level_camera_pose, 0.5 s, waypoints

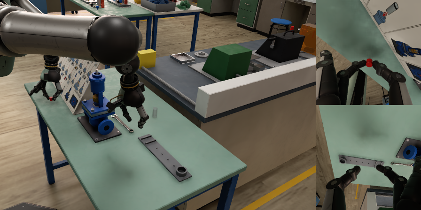R -40 575 869, 12 98 13, -76 1 65, 38, tips 0 -28 145, 23 103 129, 0 27 146, -23 103 129. L -478 738 1283, -7 98 -16, 98 4 -19, 12, tips 0 18 145, 23 -92 138, 0 -12 147, -23 -94 136. Base. Camera 778, 4 50 86, 100 -7 0
R490644467512598513424501565038t500500500i500500500m500500500r500500500 L381684571493598484598504481012t500500500i500500500m500500500r500500500 B500500500

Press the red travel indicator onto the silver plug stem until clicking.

Ri500500501m500500501r500499500 L393670562493598484598504481000t500498499i500497498m500505498r500500499
